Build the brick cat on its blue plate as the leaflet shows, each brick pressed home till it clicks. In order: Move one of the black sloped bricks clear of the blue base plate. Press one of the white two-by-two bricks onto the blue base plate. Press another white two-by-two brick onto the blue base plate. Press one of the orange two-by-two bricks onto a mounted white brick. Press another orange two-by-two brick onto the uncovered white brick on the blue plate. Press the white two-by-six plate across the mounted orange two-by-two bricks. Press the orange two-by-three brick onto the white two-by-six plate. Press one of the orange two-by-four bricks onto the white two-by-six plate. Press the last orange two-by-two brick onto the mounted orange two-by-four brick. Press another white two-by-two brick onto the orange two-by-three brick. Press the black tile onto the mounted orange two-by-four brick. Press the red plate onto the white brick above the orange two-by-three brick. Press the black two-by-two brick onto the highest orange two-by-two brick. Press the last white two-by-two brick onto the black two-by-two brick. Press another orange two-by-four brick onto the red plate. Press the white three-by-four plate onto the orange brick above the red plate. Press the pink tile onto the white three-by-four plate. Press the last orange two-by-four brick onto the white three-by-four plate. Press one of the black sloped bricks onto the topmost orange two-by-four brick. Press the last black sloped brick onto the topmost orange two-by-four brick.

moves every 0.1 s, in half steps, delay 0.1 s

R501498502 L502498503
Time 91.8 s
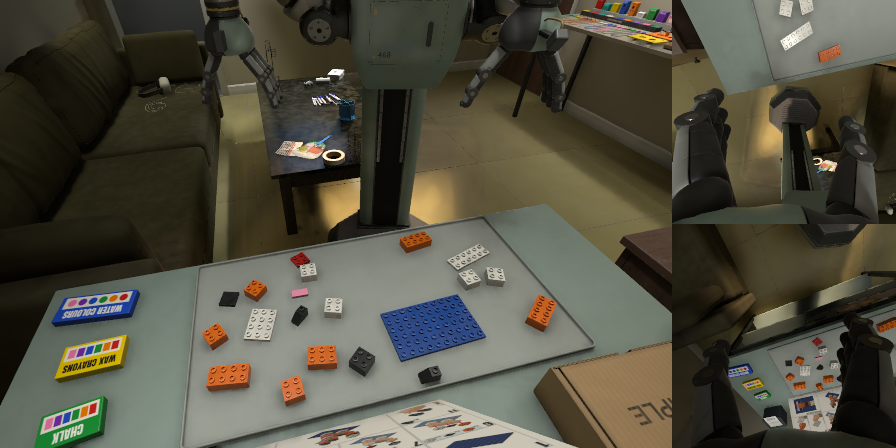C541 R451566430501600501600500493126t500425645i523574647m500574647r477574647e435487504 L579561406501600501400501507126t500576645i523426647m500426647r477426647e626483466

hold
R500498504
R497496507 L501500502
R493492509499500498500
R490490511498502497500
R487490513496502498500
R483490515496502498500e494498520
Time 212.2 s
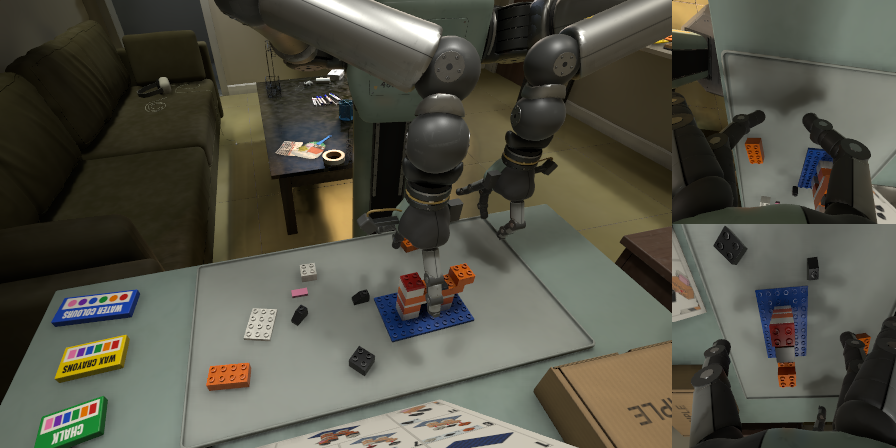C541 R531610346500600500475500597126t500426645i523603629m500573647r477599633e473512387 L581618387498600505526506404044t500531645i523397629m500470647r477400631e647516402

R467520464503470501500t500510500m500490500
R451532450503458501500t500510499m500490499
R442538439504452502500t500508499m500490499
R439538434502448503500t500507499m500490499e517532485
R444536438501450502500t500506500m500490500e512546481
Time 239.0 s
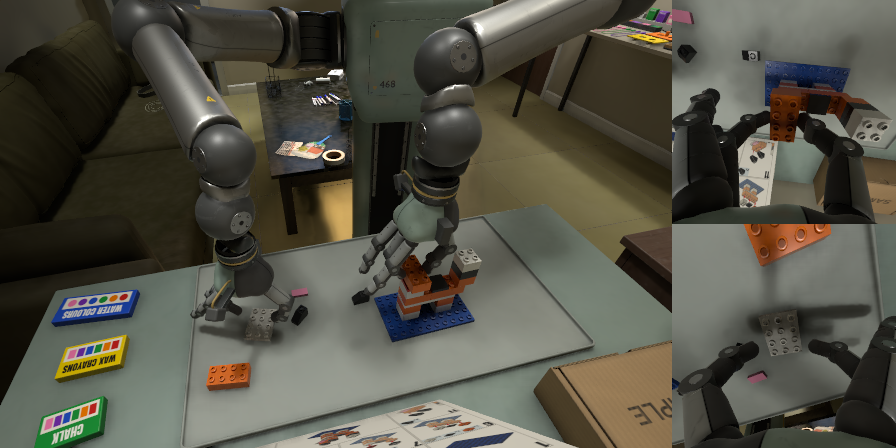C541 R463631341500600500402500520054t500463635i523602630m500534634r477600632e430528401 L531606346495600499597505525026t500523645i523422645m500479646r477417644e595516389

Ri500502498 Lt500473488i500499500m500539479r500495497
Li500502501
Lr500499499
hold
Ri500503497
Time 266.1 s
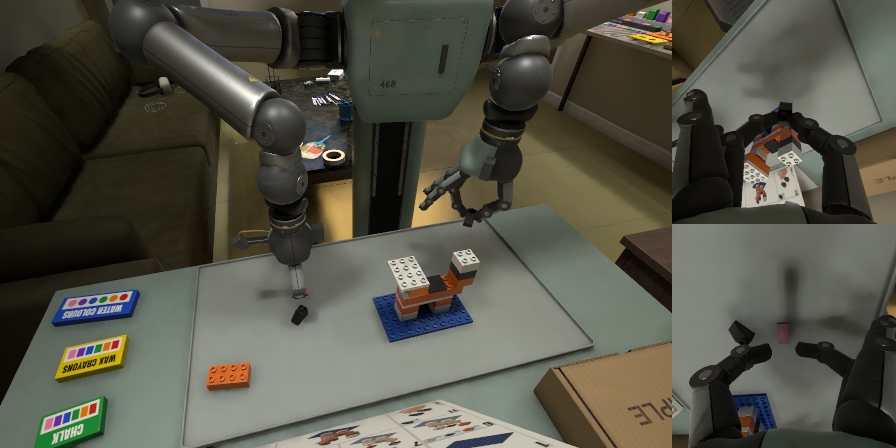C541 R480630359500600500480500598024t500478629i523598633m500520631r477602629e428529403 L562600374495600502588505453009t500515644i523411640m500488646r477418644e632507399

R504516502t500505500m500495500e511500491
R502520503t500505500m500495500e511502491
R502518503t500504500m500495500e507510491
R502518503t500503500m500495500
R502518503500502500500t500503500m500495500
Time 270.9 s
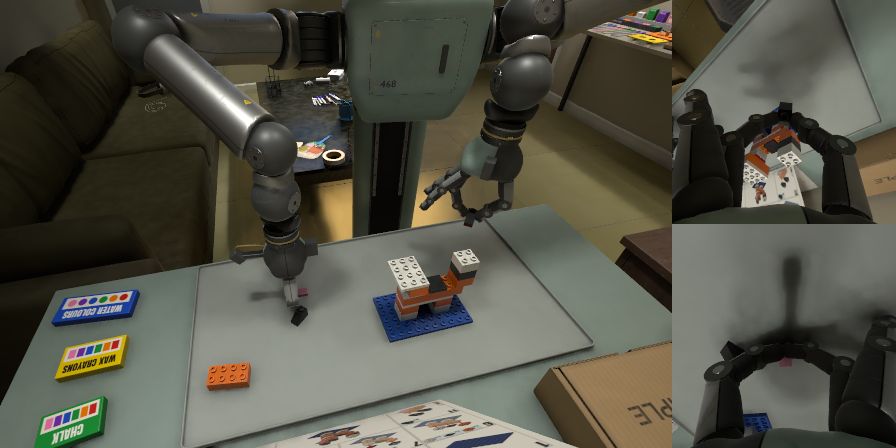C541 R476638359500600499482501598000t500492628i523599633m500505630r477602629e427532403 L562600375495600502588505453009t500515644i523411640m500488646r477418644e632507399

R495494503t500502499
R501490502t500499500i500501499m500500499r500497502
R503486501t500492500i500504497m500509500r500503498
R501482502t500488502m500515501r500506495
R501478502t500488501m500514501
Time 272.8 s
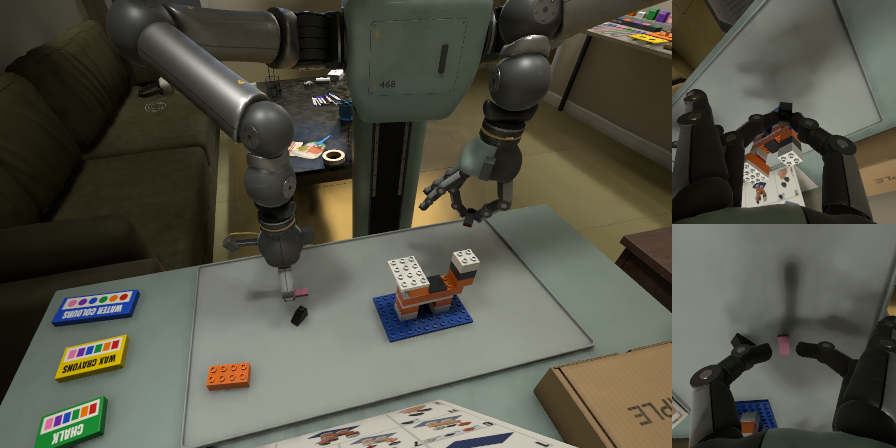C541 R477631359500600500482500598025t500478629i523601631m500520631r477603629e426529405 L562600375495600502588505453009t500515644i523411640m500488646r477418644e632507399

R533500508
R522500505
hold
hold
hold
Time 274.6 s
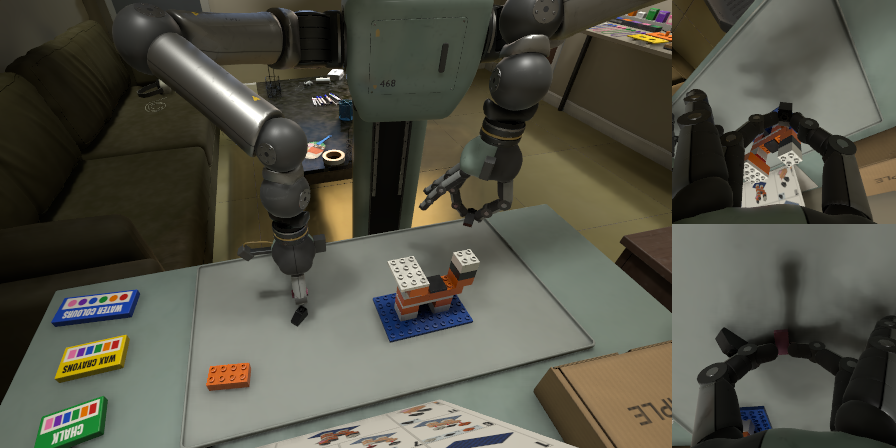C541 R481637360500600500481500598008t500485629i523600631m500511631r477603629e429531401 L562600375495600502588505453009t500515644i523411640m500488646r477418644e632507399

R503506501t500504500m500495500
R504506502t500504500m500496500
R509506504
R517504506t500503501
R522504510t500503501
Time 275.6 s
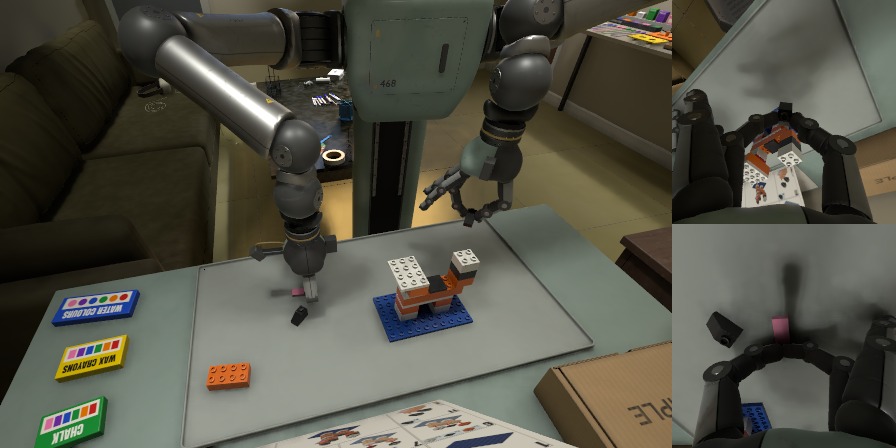C541 R485638360500600500481500598000t500491628i523597634m500505630r477600632e432532399 L562600375495600502588505453009t500515644i523411640m500488646r477418644e632507399

R501488502t500492500i500508494m500509500r500503498
R501482502t500488502i500508494m500515501r500505496
R501478502t500488501i500505496m500514501
R501476502t500492501i500504497
R501476502t500496500i500504497
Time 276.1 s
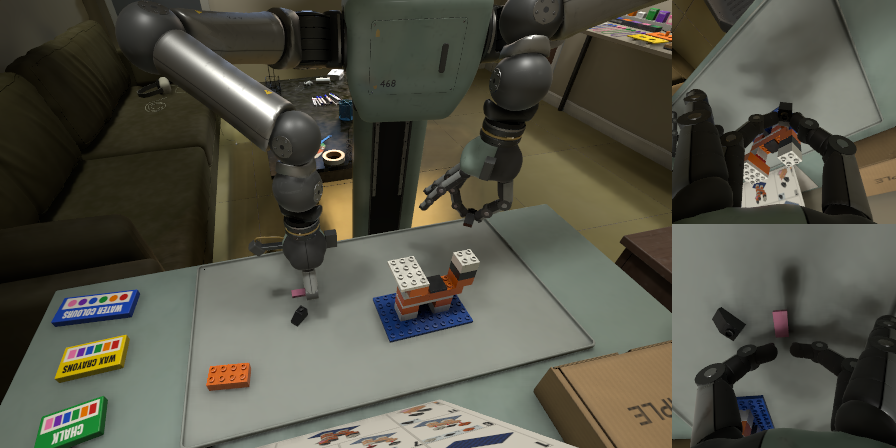C541 R486634361501600500481500598016t500482629i523599632m500516631r477601631e431530399 L562600375495600502588505453009t500515644i523411640m500488646r477418644e632507399

R503480501r500501499
R501488502
R501494502
hold
hold
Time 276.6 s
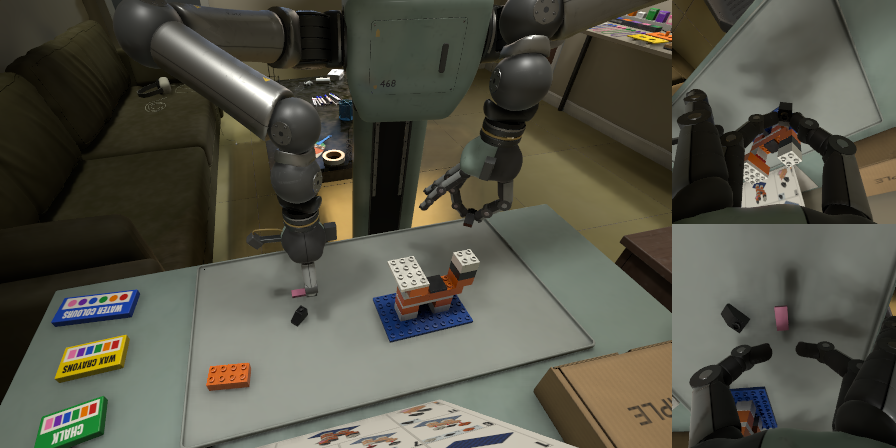C541 R486630360501600500481500598024t500478629i523603629m500520631r477601630e431528400 L562600374495600502588505453009t500515644i523411640m500488646r477418644e632507399

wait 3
R494506501t500505500m500496500
R486514499t500506500m500495500
R483518499m500495500
R483518499499502503500t500504500m500495500
R483520499t500503500m500495500
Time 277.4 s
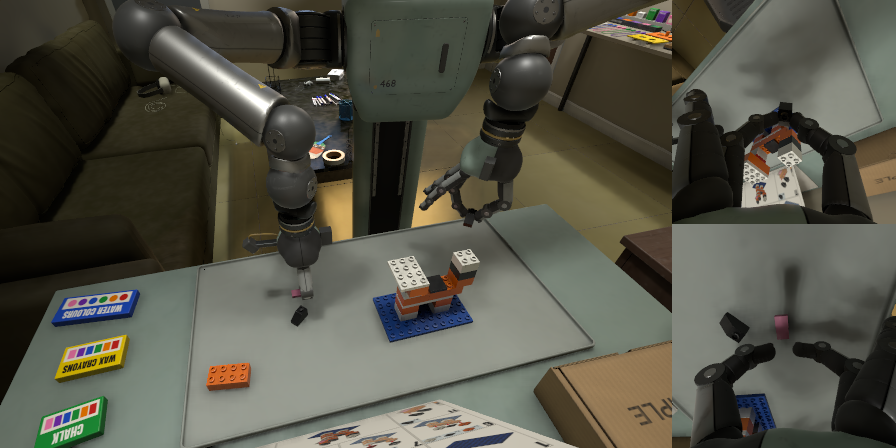C541 R484633360500600500481500598017t500482629i523603629m500517631r477601630e430530401 L562600375495600502588505453009t500515644i523411640m500488646r477418644e632507399

R486518499t500503500m500495500
R491514501t500504499m500495499
R497510502t500504499m500494499
R501508502t500504500m500495500
R501506502t500504500m500495500
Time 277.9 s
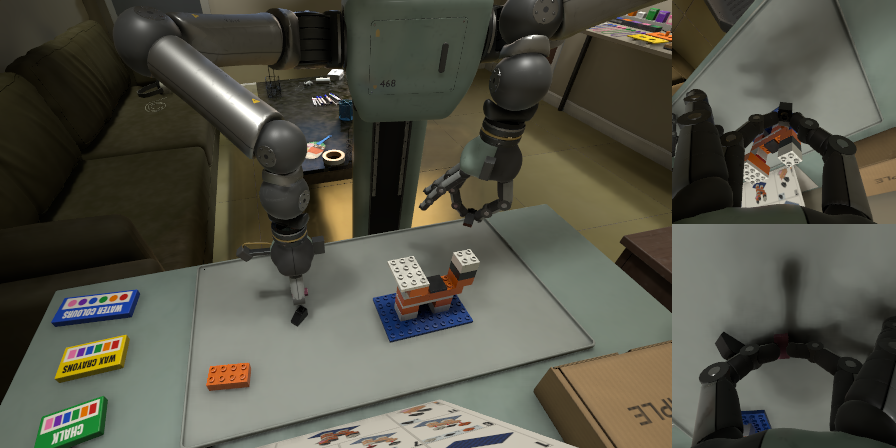C541 R480638360499600500482500598004t500487629i523603629m500509630r477601630e429532401 L562600375495600502588505453009t500515644i523411640m500488646r477418644e632507399

R497506502
R491506501t500503501
R483506499t500503501
R477506500t500503501e494498506
R478506502t500499500m500499500r500501499 Lt500476488m500537476
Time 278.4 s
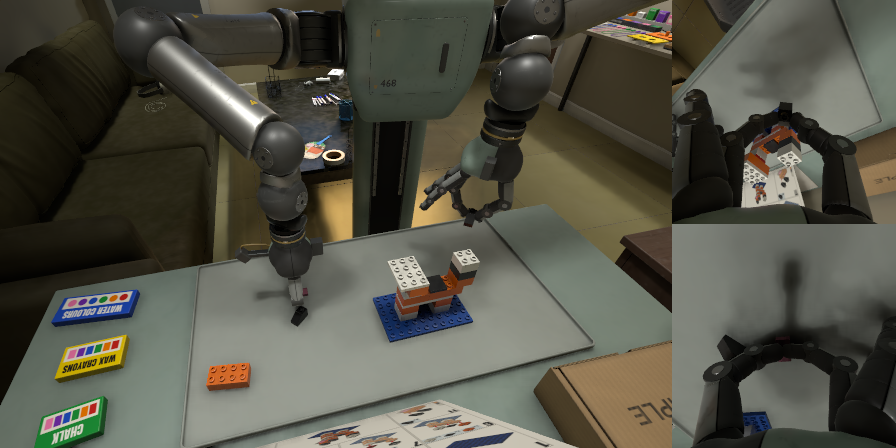C541 R479638359500600499482501598000t500491628i523603629m500505630r477601630e428533402 L562600375495600502588505453009t500515644i523411640m500488646r477418644e632507399

R484506500t500501499i500496504m500496498r500499501
R489500502i500494505m500495498r500495504
R497494502r500495504
R501490502t500498500i500498502m500500499r500498502
R503486501t500492500i500503498m500509500r500503497
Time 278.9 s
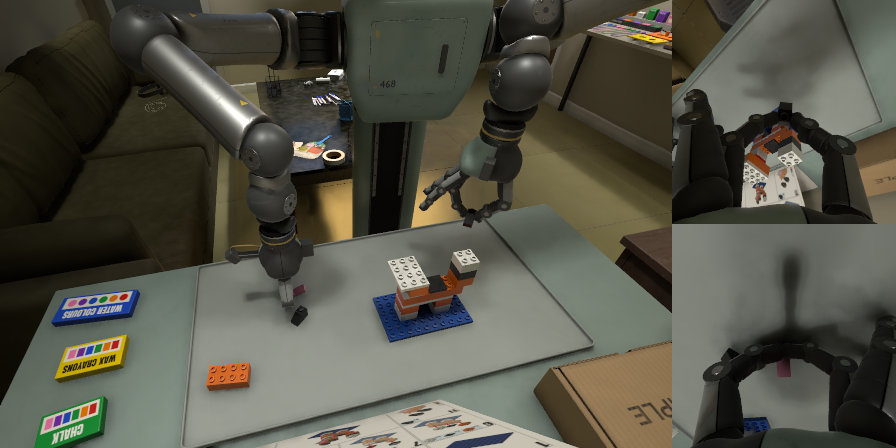C541 R475638359499600500482500598000t500491628i523598633m500505630r477597634e426532403 L562600374495600502588505453009t500514644i523411640m500488646r477418644e632507399

R502482503t500488502i500505496m500515501r500506495
R502478503t500489501m500514501
R501476502
R500476500
R501482502i500501499
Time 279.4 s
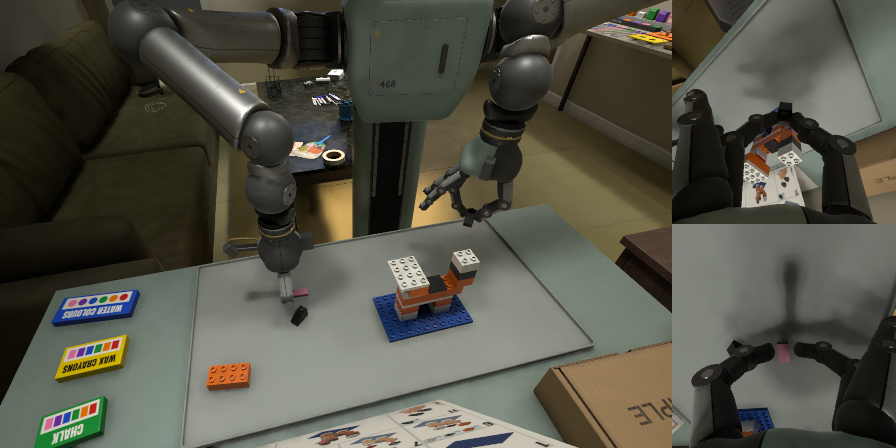C541 R475633359499600500482500598021t500480629i523602630m500519630r477603629e426530404 L562600374495600502588505453009t500514644i523411640m500488646r477418644e632507399

R501488502
R503492501
hold
hold
hold
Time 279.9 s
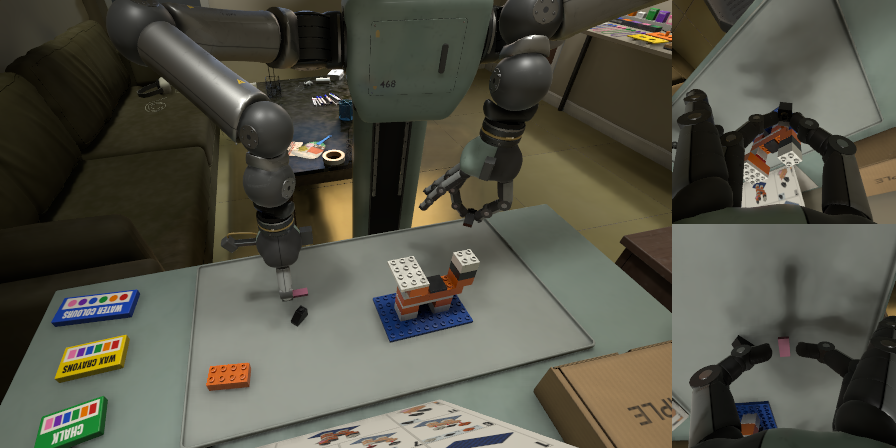C541 R475631358499600500482500598025t500478629i523601630m500520631r477603629e426529405 L562600374495600502588505453009t500514644i523411640m500488646r477418644e632507399

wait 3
R515498505
R527500507502498499500
R533500508
R531500509499498498500
R520498506
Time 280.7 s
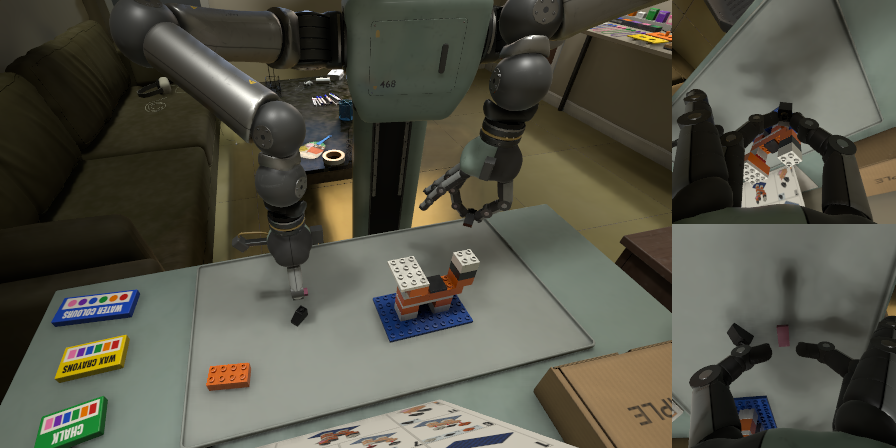C541 R480631359500600500481500598025t500478629i523601630m500520631r477603629e428529402 L562600374495600502588505453009t500514644i523411640m500488646r477418644e632507399

R507498503500500500500
hold
hold
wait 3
R501506502t500505500m500497500
R498514501t500506500m500495500
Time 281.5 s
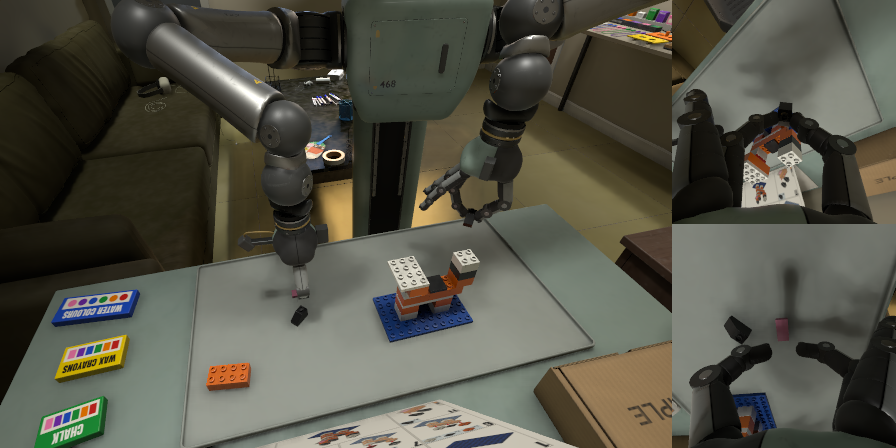C541 R482631360500600500481500598025t500478629i523601630m500520631r477603629e429529402 L562600374495600502588505453009t500514644i523411640m500488646r477418644e632507399

R497516502
R497516502t500504500m500495500
R498518501t500503500m500495500
R498516501t500503500m500495500e504504495
R499512503t500503500m500495500e504504495
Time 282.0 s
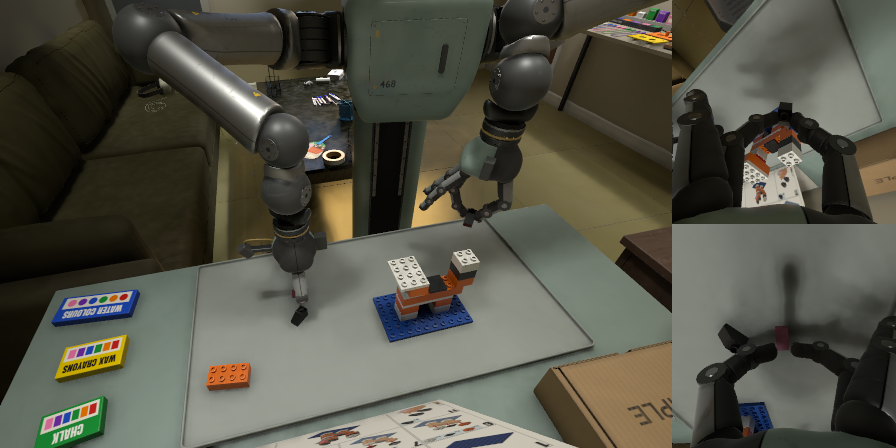C541 R481636360500600500481500598012t500484629i523601630m500514631r477603629e429531401 L562600374495600502588505453009t500514644i523411640m500488646r477418644e632507399

R501510502t500504500m500495500e502504496
R501508502t500504500m500495500
R501506502t500504500m500495500
R504506502m500496500
R509506504t500503500
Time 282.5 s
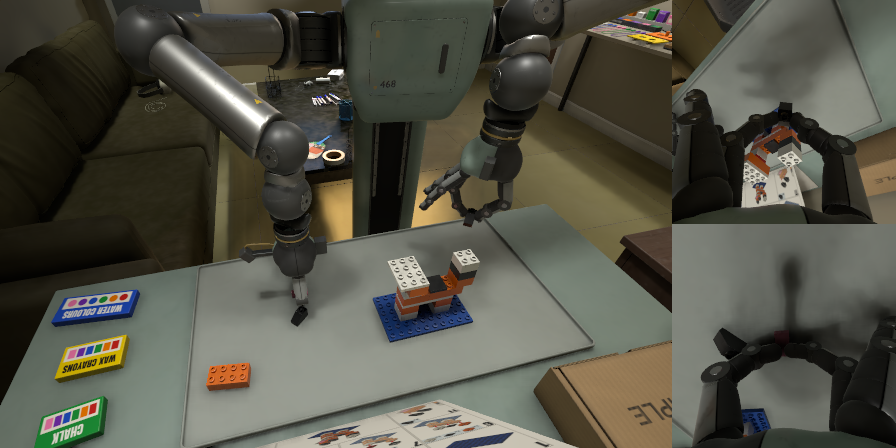C541 R481638360500600500481500598001t500489629i523601630m500507630r477603629e429532401 L562600375495600502588505453009t500514644i523411640m500488646r477418644e632507399

R517506506500500500500t500503501
R524506509t500503501
R522506510t500501501m500501501
R517506509t500500499i500500499m500497499r500499501
R509500507t500501499i500497503m500495498r500495504
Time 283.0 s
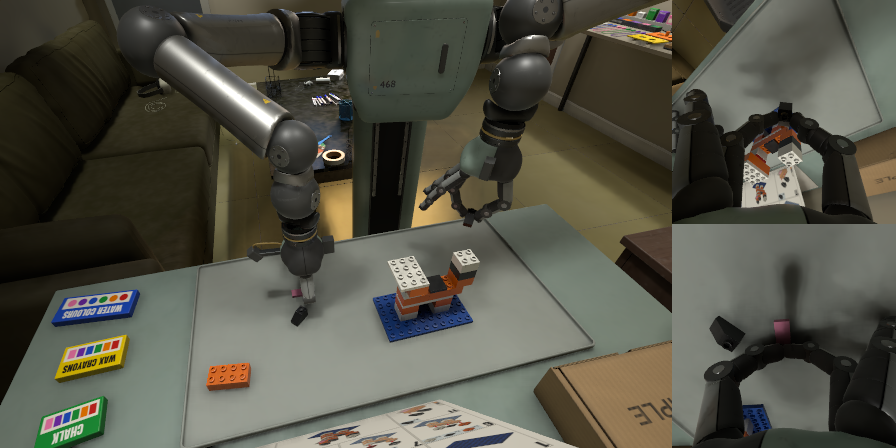C541 R485638360500600499481501598000t500492628i523601630m500506630r477603629e431532399 L562600375495600502588505453009t500514644i523411640m500488646r477418644e632507399

R503494505i500497503r500494505
R501490502t500498500i500499500m500500499r500497503
R501488502t500492501i500502498m500509501r500502498
R501482502t500487502i500504496m500514501r500505496
R501478502t500489501i500503497m500514501
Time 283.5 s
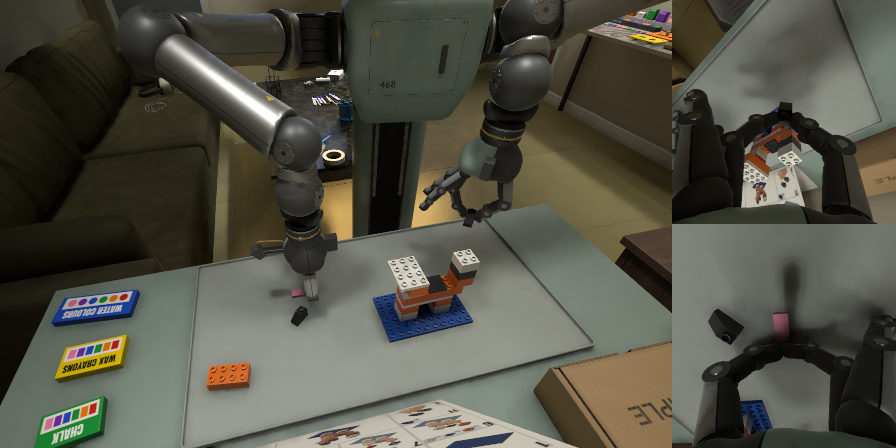C541 R486637361500600500481500598000t500489628i523596635m500507630r477598633e432531399 L562600374495600502588505453009t500514644i523411640m500488646r477418644e632507399

R501476502
R501476502m500504500
R501482502i500504496
R501488502t500499500i500505496
hold
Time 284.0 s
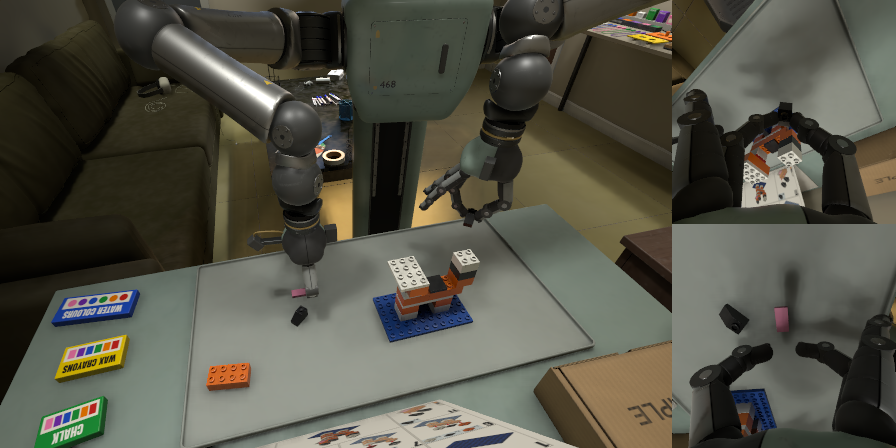C541 R486631360500600500481500598023t500479629i523595636m500520631r477603629e431529400 L562600375495600502588505453009t500514644i523411640m500488646r477418644e632507399

R501496502
Ri500504497
Ri500504496
hold
hold
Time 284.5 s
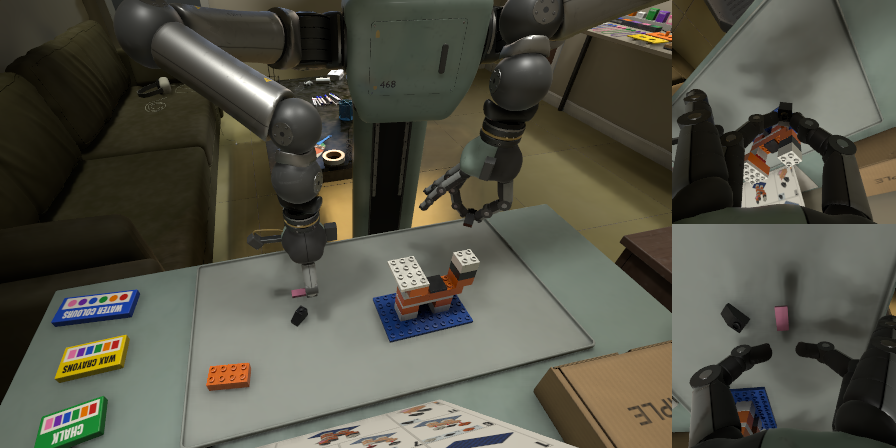C541 R486631360500600500481500598024t500478629i523600631m500520631r477603629e431528400 L562600374495600502588505453009t500514644i523411640m500488646r477418644e632507399

hold
hold
R494506501t500504500m500496500
R486516499t500505500m500495500
R481518500500502500500t500505500m500495500
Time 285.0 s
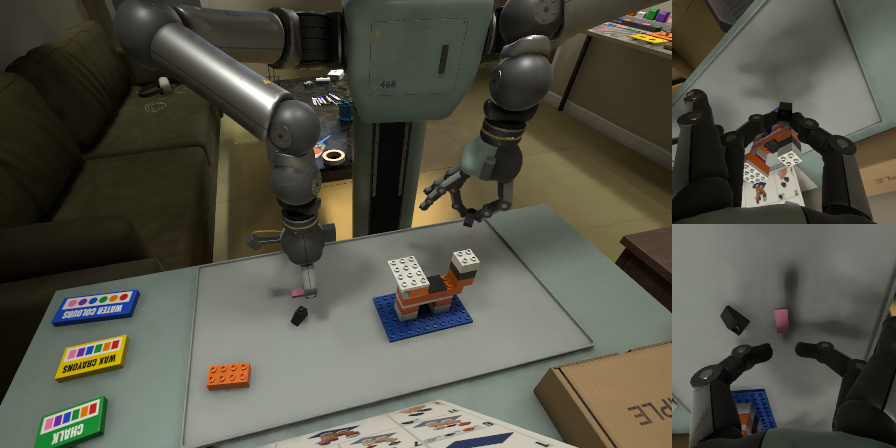C541 R485632360500600500481500598021t500479629i523602629m500519631r477603629e431529400 L562600375495600502588505453009t500514644i523411640m500488646r477418644e632507399

R483518499t500504500m500495500
R483518499t500503500m500495500
R484516500t500503500m500495500e498502501
R491512501t500503500m500495500e503500498
R498510501t500504500m500495500e504506495
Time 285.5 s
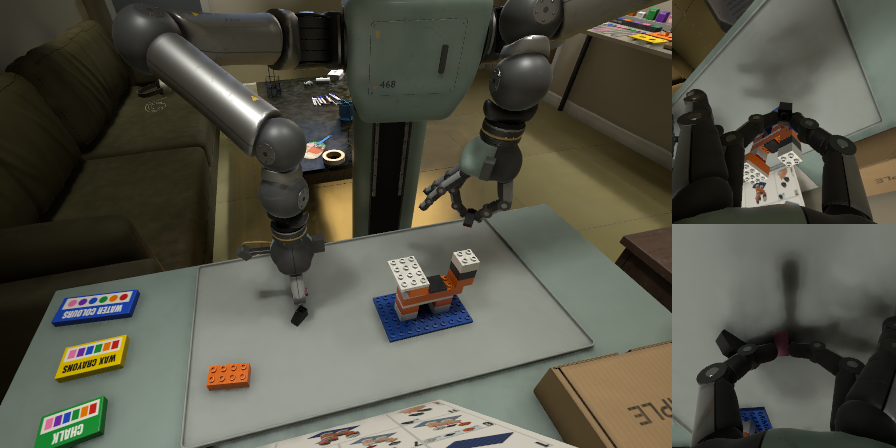C541 R480637360500600500481500598009t500485629i523602629m500511631r477603629e428531401 L562600374495600502588505453009t500514644i523411640m500488646r477418644e632507399

R503510501t500504500m500495500
R501508502t500504500m500495500
R497506502
R491506501t500503501
R483506499t500503501
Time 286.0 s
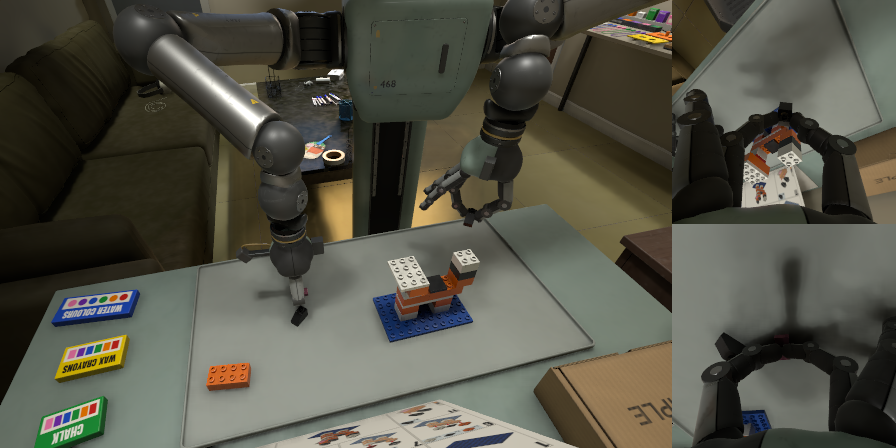C541 R479638359500600499481501598000t500490628i523602629m500505630r477603629e428532401 L562600375495600502588505453009t500514644i523411640m500488646r477418644e632507399

R477506500t500503501
R478506502t500503501
R482506501t500500499i500499501m500498499r500499501
R489502502t500501499i500495504m500495498r500496504
R495496503i500494505r500494505
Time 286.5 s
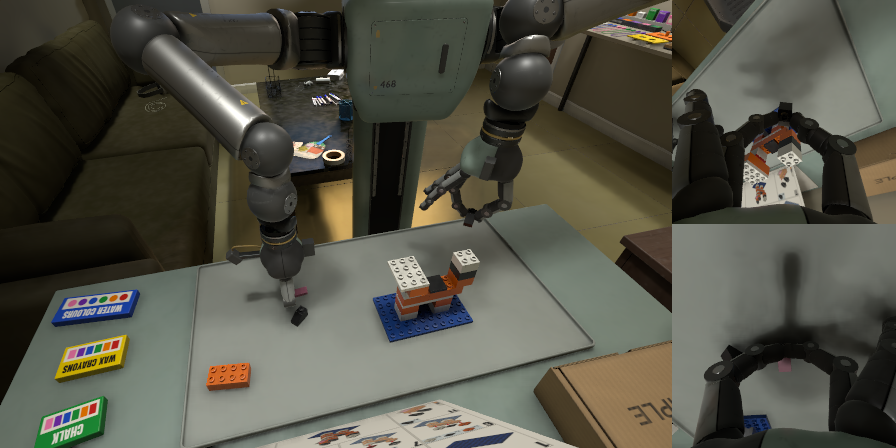C541 R475638358500600500481500598000t500492628i523602629m500505630r477602629e426532403 L562600375495600502588505453009t500514644i523411640m500488646r477418644e632507399

R501490502t500498500i500497503m500500499r500497503
R504486502t500492500i500502499m500509500r500501499
R502482503t500488502i500504496m500515501r500504496
R501478502t500489501m500514501
R500476500
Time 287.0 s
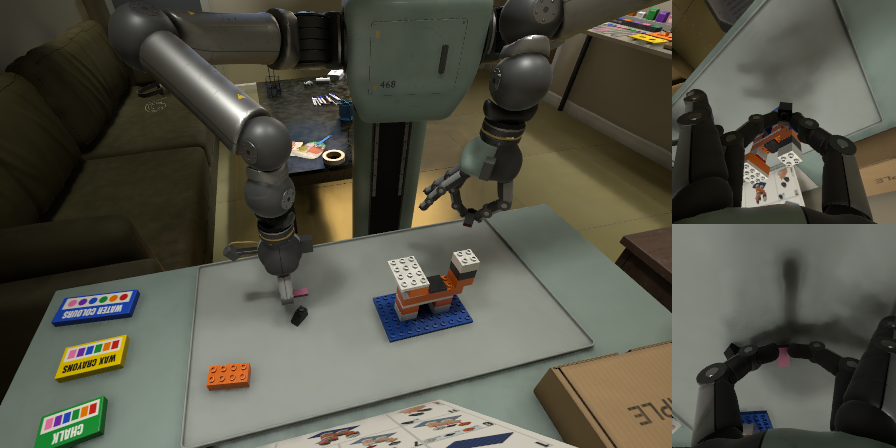C541 R475635359500600500481500598013t500484629i523601631m500514630r477600631e426531404 L562600375495600502588505453009t500514644i523411640m500488646r477418644e632507399

R501476502i500504496
R501482502i500504496
R501488502i500504496
hold
hold
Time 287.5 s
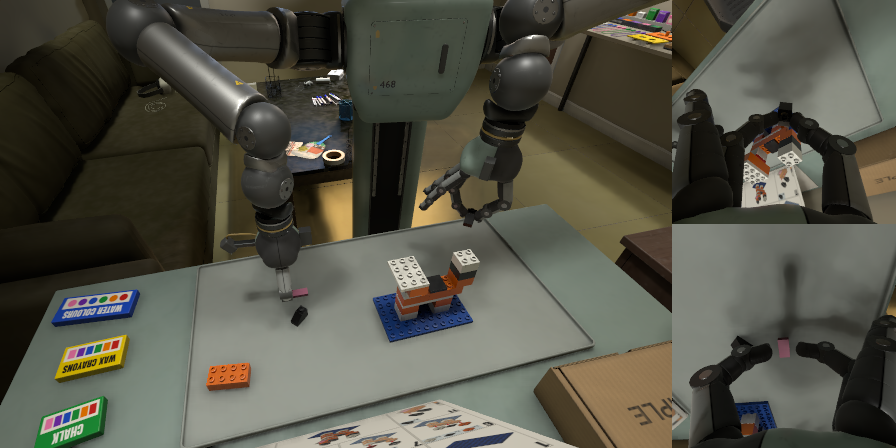C541 R475631358500600500481500598024t500478629i523598633m500520631r477602629e425529405 L562600374495600502588505453009t500514644i523411640m500488646r477418644e632507399

hold
R511500507i500504496
R524502513
R538506521
R549510527
R547512528i500504496e526500477
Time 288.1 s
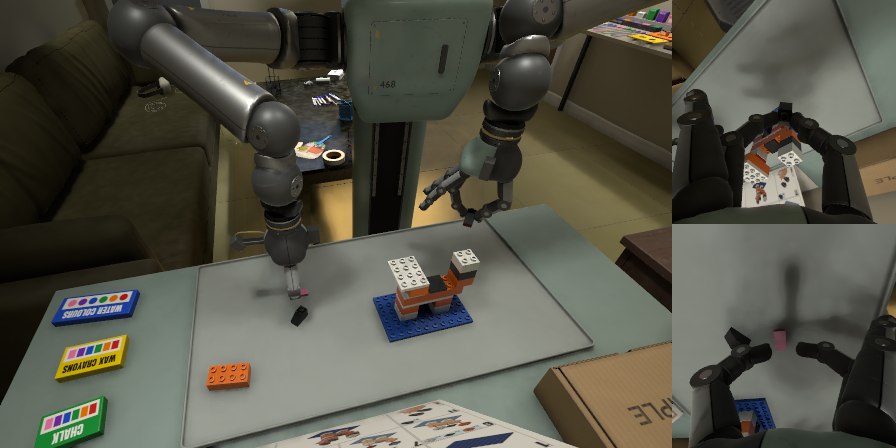C541 R478631360500600500481500598025t500478629i523598633m500520631r477602629e427529403 L562600374495600502588505453009t500514644i523411640m500488646r477418644e632507399

R539516523
R525522515
R511526507
R501522502i500504496
R498516501i500504497
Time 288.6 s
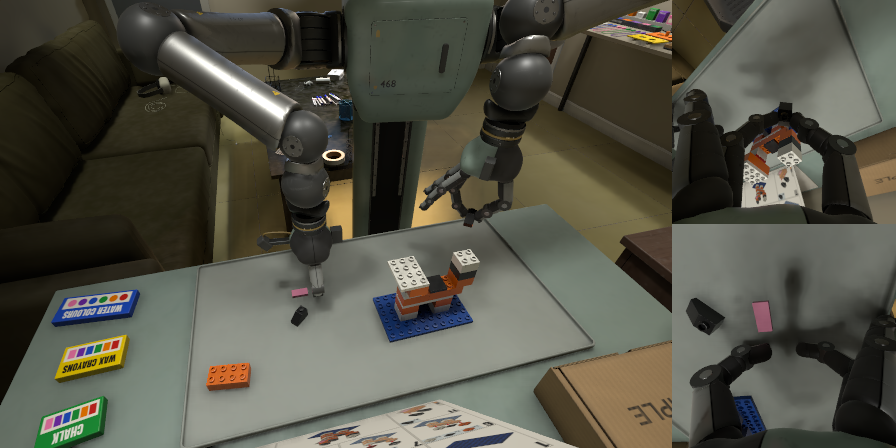C541 R488637365500600500481500598025t500478629i523598633m500520631r477602629e431531399 L562600375495600502588505453009t500514644i523411640m500488646r477418644e632507399

R495510503i500504497r500501500
R489508504
R479506503i500504496r500498502
R473504505
R468504505i500504495r500498502
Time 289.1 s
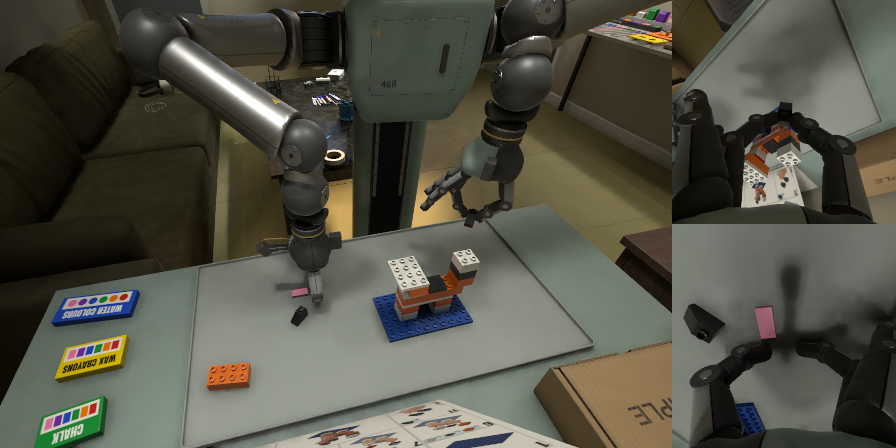C541 R487639364500600502482498598025t500478629i523599632m500520631r477604628e432532398 L562600374495600502588506453009t500514644i523411640m500488646r477418644e632507399

R468506505i500506494
R473506505i500508493
R478504506i500508493r500501499
R485494509
R490480506496500500500r500500499
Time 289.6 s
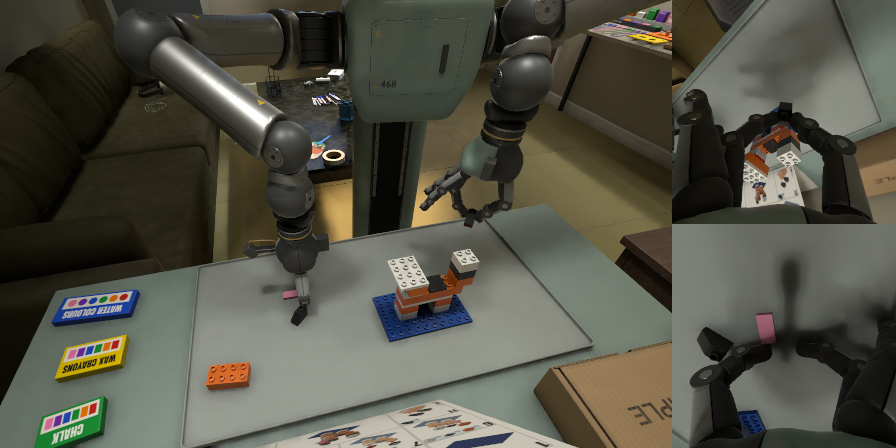C541 R481639363500600502482498598025t500478629i523600631m500520631r477602630e428532401 L562600374495600502588506453009t500514644i523411640m500488646r477418644e632507399

R486468492497506499500i500507494r500501499
R480462479497512499500i500500501r500500499
R478470478497514499500i500498503r500501500
R481478484500510500500
R490488492500506500500i500497503
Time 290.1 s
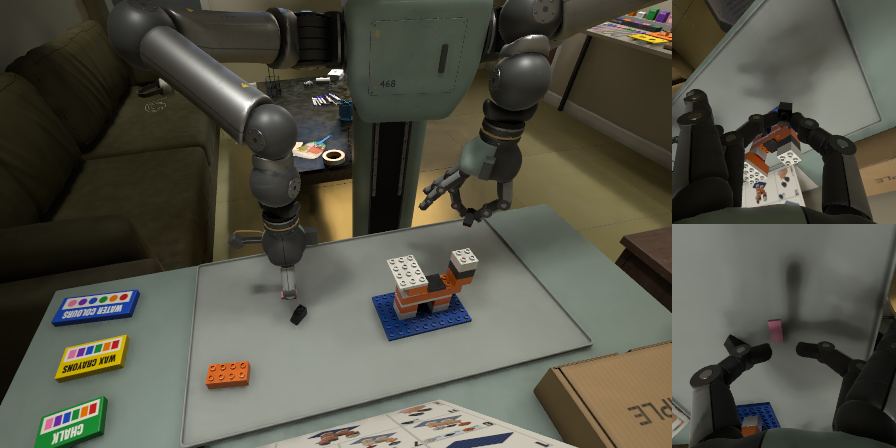C541 R476632360500600500489500599025t500478629i523606626m500520631r477603629e425530405 L562600375495600502588505453009t500514644i523411640m500488646r477418644e632507399

R499494498
Re507494496
hold
hold
hold
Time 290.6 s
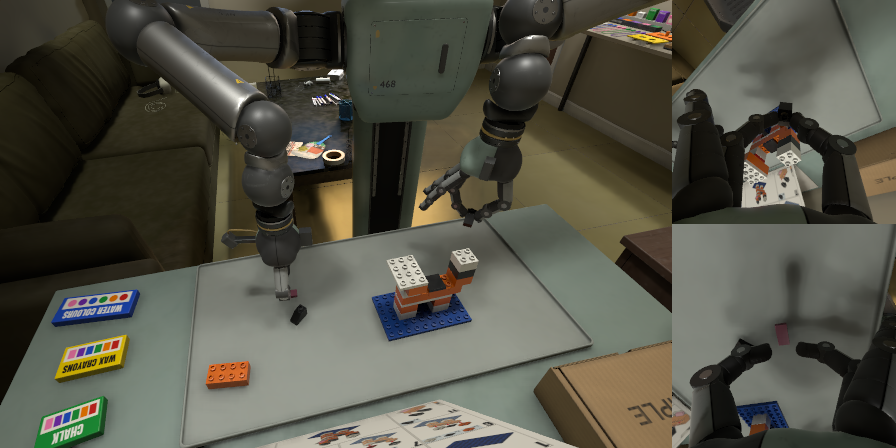C541 R475631359500600500492500600025t500478629i523602629m500520631r477603629e425529405 L562600375495600502588505453009t500514644i523411640m500488646r477418644e632507399

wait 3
R503506501
R505514501
R505526501500498500500
R504534502
R503528501
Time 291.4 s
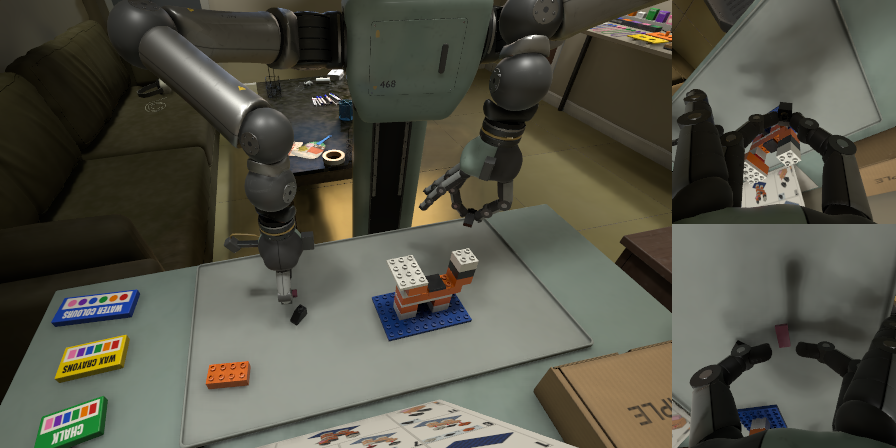C541 R475634359500600500491500600025t500478629i523602629m500520631r477603629e426530404 L562600374495600502588505453009t500514644i523411640m500488646r477418644e632507399

R501518502
R501508502
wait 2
Rt500502500m500498500
Rt500505500m500495500
hold
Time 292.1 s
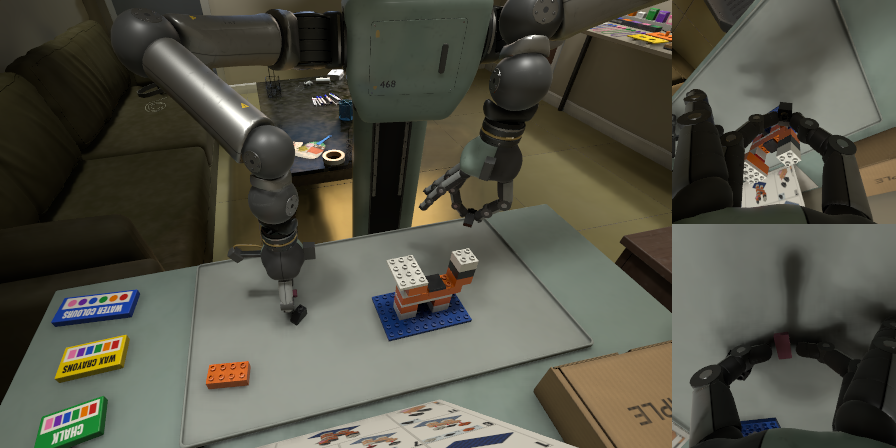C541 R476639359500600500491500600024t500478629i523602629m500520631r477603629e427533403 L562600375495600502588505453009t500514644i523411640m500488646r477418644e632507399

Rt500504500m500495500
Rt500503500m500495500
Rt500503500m500495500
Rt500503500m500495500
Rt500499499m500499499
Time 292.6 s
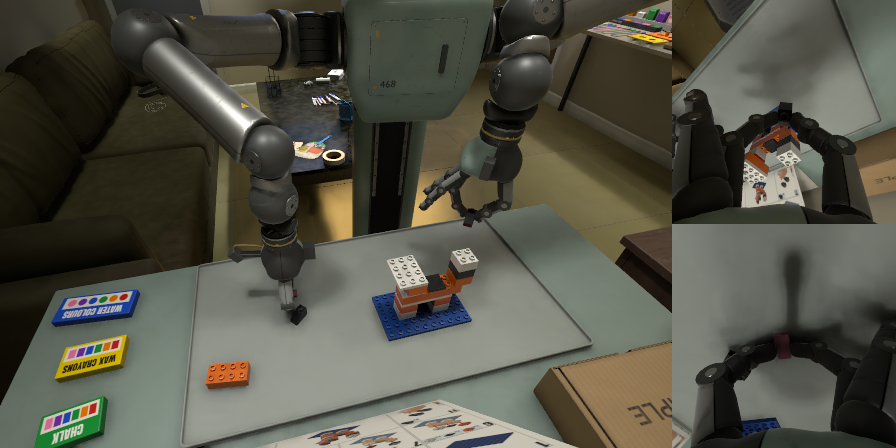C541 R476639359500600500491500600012t500484630i523602629m500513631r477603629e426533403 L562600374495600502588505453009t500514644i523411640m500488646r477418644e632507399

Rt500502498i500499501m500495497r500497502
R501500502i500497502r500495504
Rt500503498i500496503m500494497r500494505
Ri500497503m500495498
Ri500495504r500496504
Ri500494504r500495504
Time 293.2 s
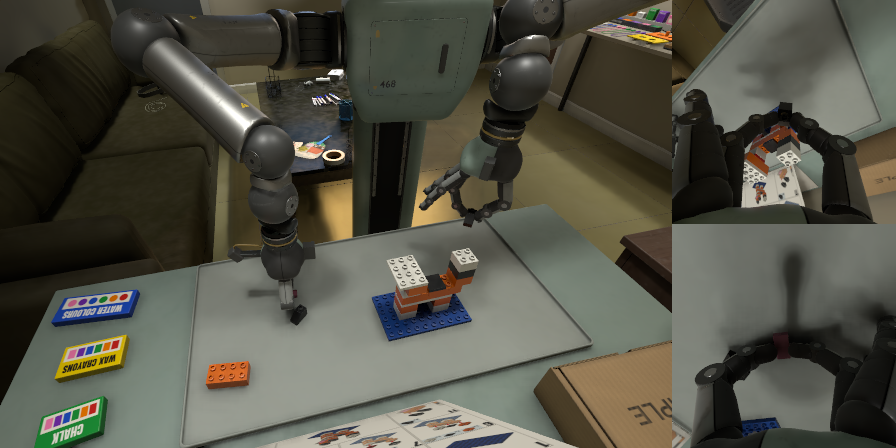C541 R476639359500600500491500600010t500484629i523599632m500512630r477599632e426533403 L562600375495600502588505453009t500514644i523411640m500488646r477418644e632507399

Ri500496503r500496503
Ri500496503r500499501
Rr500498502
hold
Rr500499500
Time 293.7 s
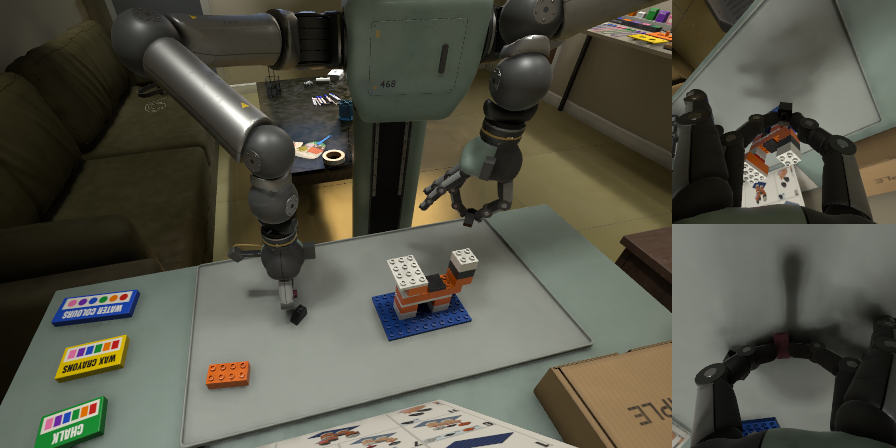C541 R476639359500600500491500600010t500484628i523597634m500511630r477598633e427533403 L562600375495600502588505453009t500514644i523411640m500488646r477418644e632507399

hold
hold
R503488501i500496503r500495503
R504474500498496501500i500495503r500496503
R515456498498484501500t500504499i500495503m500494498r500496503
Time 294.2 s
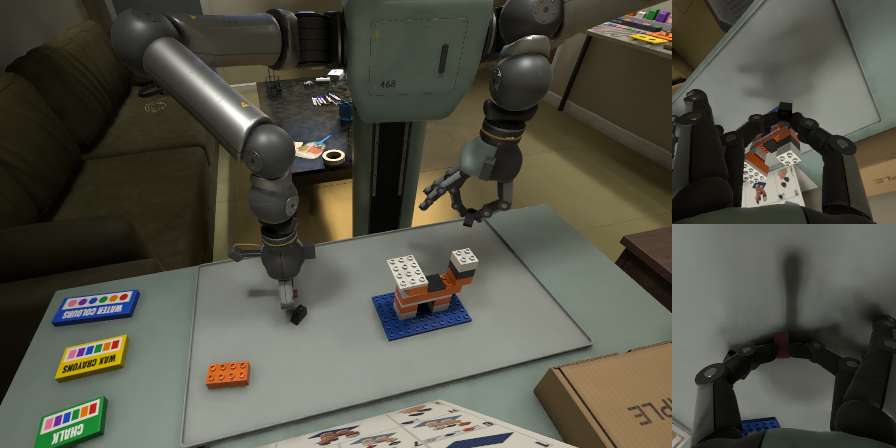C541 R476638359500600500491500600010t500484629i523595635m500511630r477596634e427532403 L562600374495600502588505453009t500514644i523411640m500488646r477418644e632507399

R532444495500470500500i500494504m500494497r500496503
R550442491500452500500t500505498i500494504m500493497r500494504e537462480
R563444485500438500500i500493504r500493504e552456474
R571448483500432500500t500504498i500493504r500493504
R571450483500430500500i500493504m500494497r500493504
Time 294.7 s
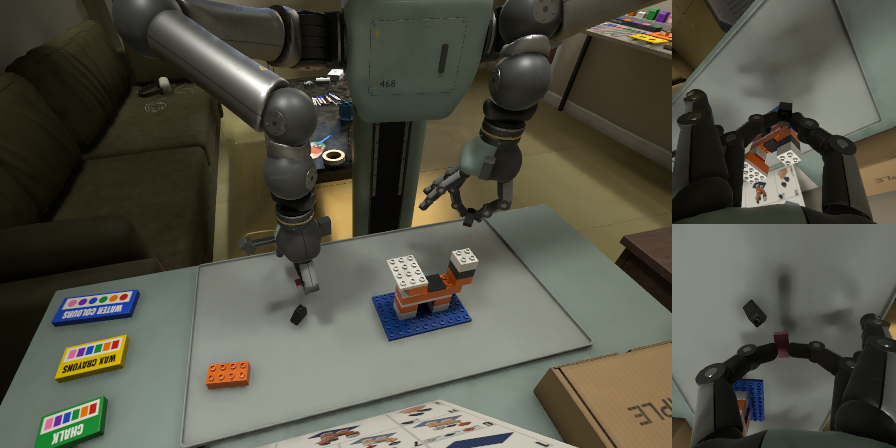C541 R486624356500600500457500590009t500484629i523587641m500511631r477589639e433524400 L562600375495600502588505453009t500514644i523411640m500488646r477418644e632507399

R571450483500430500500
R571448483500430500500r500495503
R572450484500428500500i500499500
R571452486498430501500e571462486
R571456483498430501500i500501499e574462488
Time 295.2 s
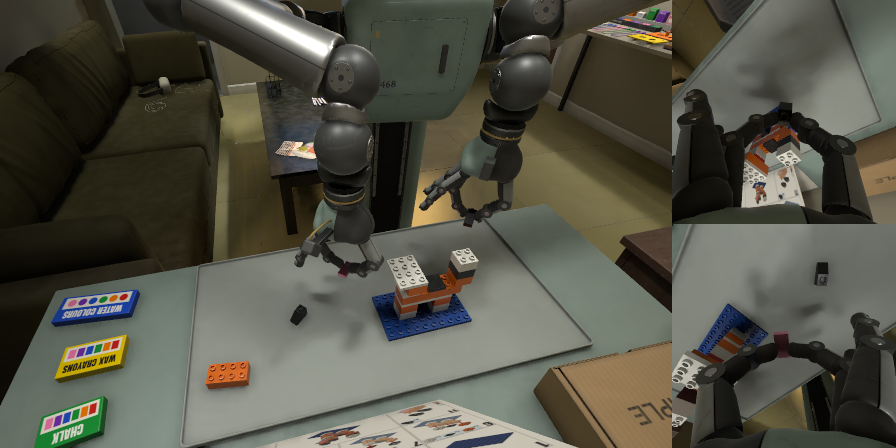C541 R503612351500600500413500550009t500484629i523580644m500511631r477582643e450514394 L562600374495600502588505453009t500514644i523411640m500488646r477418644e632507399

R570466484500432500500r500501500
R562480486500438500500
R551492488500446500500
R533500492500464500500
R519504496500482500500
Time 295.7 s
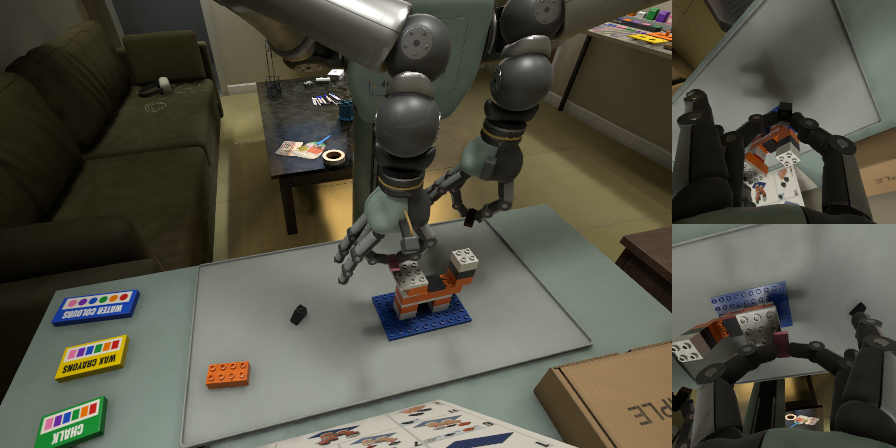C541 R523604346500600500401500484009t500484629i523581643m500511631r477582644e467507391 L562600374495600502588505453009t500514644i523411640m500488646r477418644e632507399

R507504500499494498500
R501502502499498498500
hold
R499498503
hold
